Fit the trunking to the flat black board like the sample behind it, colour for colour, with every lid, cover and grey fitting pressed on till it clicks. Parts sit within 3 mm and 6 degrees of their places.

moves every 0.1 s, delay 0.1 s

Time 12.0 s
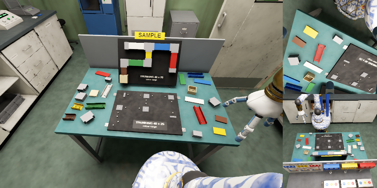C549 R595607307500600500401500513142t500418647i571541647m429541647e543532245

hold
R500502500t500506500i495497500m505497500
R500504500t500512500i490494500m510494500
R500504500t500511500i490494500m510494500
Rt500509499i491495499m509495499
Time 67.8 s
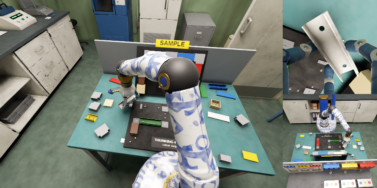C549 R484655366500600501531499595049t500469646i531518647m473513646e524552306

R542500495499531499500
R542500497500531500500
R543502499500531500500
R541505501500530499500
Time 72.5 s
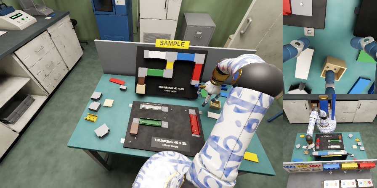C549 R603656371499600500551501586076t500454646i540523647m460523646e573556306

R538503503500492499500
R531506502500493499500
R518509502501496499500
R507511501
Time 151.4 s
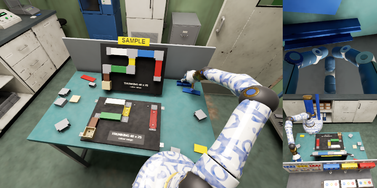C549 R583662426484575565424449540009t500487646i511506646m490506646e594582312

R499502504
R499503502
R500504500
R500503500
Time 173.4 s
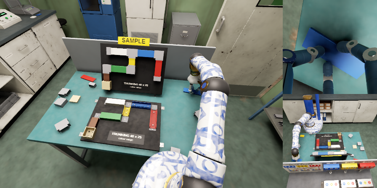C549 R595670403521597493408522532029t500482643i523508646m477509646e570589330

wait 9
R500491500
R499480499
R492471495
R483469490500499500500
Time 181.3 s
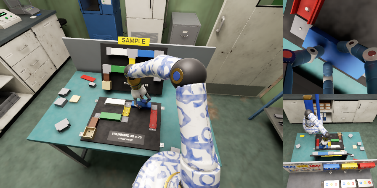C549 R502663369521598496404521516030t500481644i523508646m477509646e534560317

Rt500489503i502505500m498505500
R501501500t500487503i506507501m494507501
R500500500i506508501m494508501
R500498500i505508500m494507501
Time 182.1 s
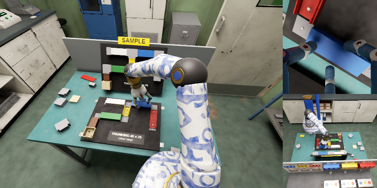C549 R503660369521598496404521516051t500467647i529517646m471517646e534559316

R511490485502511509500
R515495478503515511500
R515499478504514511500
R512500481503512509500
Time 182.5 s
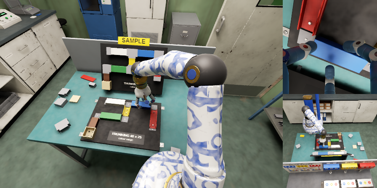C549 R506656363509600497405510531050t500467647i529517647m471516646e541551308

R507500489501507506500
hold
hold
hold
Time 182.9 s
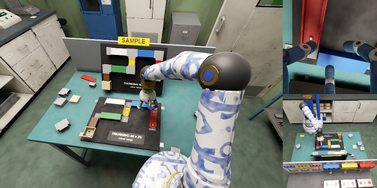C549 R509656358500600500409500542050t500467647i529517647m471516646e545546302

hold
B500502500
B500505500
B500510500
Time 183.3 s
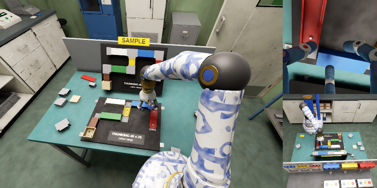C549 R509656358500600500409500542050t500467647i529517647m471516646e545546302

B500514500
B500518500
B500522500
B500526500
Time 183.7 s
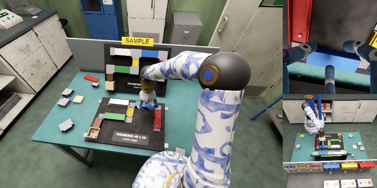C549 R509656358500600500409500542050t500467647i529517647m471516646e546546302

B500530500
B500533501
B500537501
B500540500
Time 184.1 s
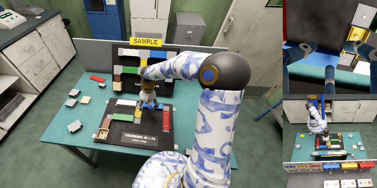C549 R509656358500600500409500542050t500467647i529517647m471516646e547546302

B500542500
B500545500
B500547500
B500549500
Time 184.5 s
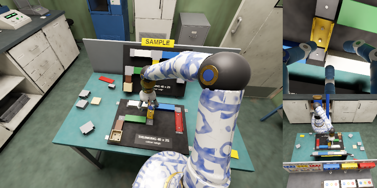C549 R509656358500600500409500542050t500467647i529517647m471516646e548546302

B500551501
B500552501
B500553500
B500554500
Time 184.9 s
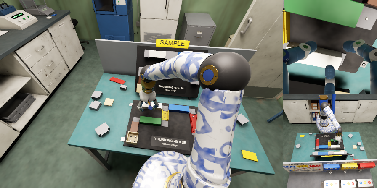C549 R509656358500600500409500542050t500467647i529517647m471516646e548546302

B500555500
B500555501
B500554501
B500553500
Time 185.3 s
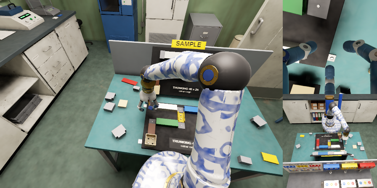C549 R509656358500600500409500542050t500467647i529517647m471516646e548546302

B500552500
B500551500
B500550500
B500549501
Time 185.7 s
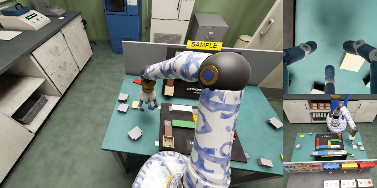C549 R509656358500600500409500542050t500467647i529517647m471516646e548546302

B500546501
B500544500
B500541500
B500538500
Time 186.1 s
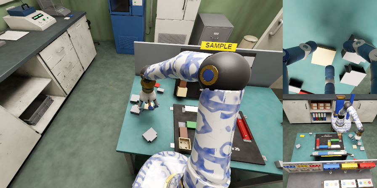C549 R509656358500600500409500542050t500467647i529517647m471516646e547546302

B500534500
B500531500
B500528501
B500524501
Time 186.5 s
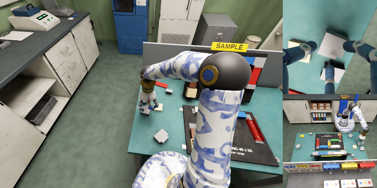C549 R509656358500600500409500542050t500467647i529517647m471516646e547546302

B500519500
B500516500
B500512500
B500508500
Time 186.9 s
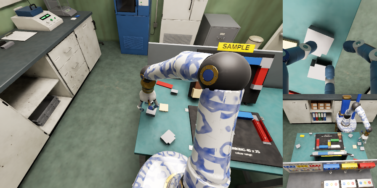C549 R509656358500600500409500542050t500467647i529517647m471516646e546546302

hold
hold
hold
hold
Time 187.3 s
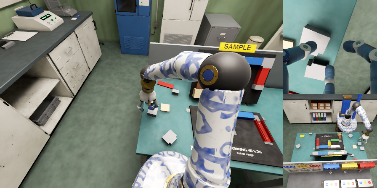C549 R509656358500600500409500542050t500467647i529517647m471516646e545546302

R502500508500506500500t500498500i501501500m499501500
R505500517500512500500t500493500i506504500m494504500
R508500525500517500500t500491500i507504500m492505500
R509499530501521500500
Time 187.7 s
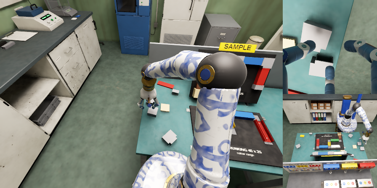C549 R511656363500600499415500552057t500463647i532519647m469518647e545548304

R510500532501523500500
R510501532501523500500
R508505527501520500500
R506508521501515500500
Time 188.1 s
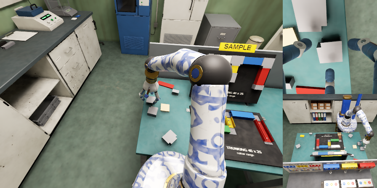C549 R515657377500600499437501578067t500458647i536521647m464521646e544553311

R503510512501508500500
R501510504501503500500
R501506500
hold
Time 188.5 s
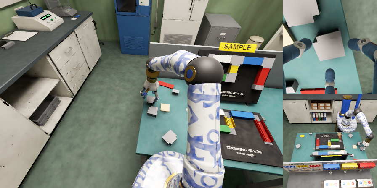C549 R516661381500600500446500584068t500458647i536521647m464521646e543558316

R500500500
hold
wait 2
R501504500
R501508500
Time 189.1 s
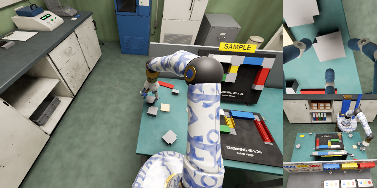C549 R516661381500600500446500584068t500458647i536521647m464521646e543558316

R500511500
R500512500
R500510500
R500507500
